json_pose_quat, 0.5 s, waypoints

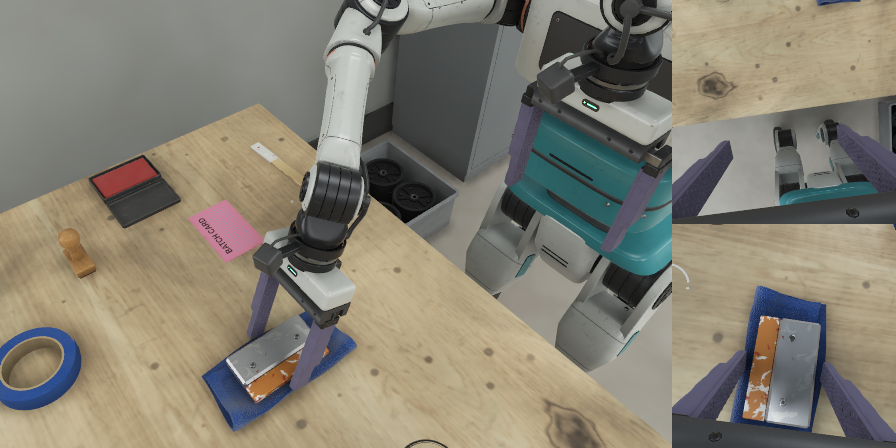R 674 -56 28, 37 0 -93, 1 -100 0, 91. L 358 102 238, 0 0 -100, 0 -100 0, 128. Camera 875 319 720, -43 -54 -72, -78 62 0
{"right": {"position": [0.674, -0.056, 0.028], "rotation": [0.001, -0.982, -0.005, -0.189], "gripper": 0.091}, "left": {"position": [0.358, 0.102, 0.238], "rotation": [0.000, 1.000, 0.000, 0.000], "gripper": 0.128}}

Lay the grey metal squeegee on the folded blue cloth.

{"right": {"position": [0.669, -0.058, 0.084]}}
